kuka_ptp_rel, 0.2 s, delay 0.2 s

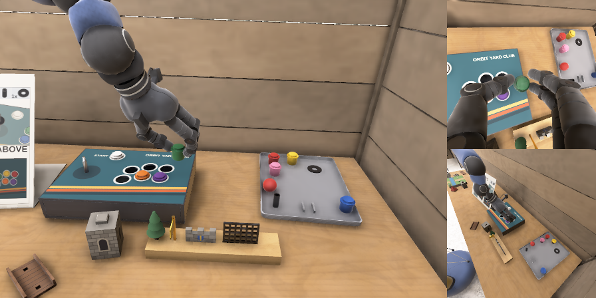R joints 95 8 113 127 46 -36 -68, 358 -798 138, 12 -52 -84, -84 -51 20, 26, tips 0 -25 176, 15 22 177, -15 25 178. Torso joints 795. Base. Camera -149 -472 443, 65 -60 -47, -67 -75 3

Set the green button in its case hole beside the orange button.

PTP_REL {A1 0.07, A2 -2.49, A3 1.19, A4 0.34, A5 1.78, A6 -1.90, A7 -5.22}
GRIP(24.7)
SET_middle({middle_x 0.0, middle_y 0.8, middle_z 0.9})
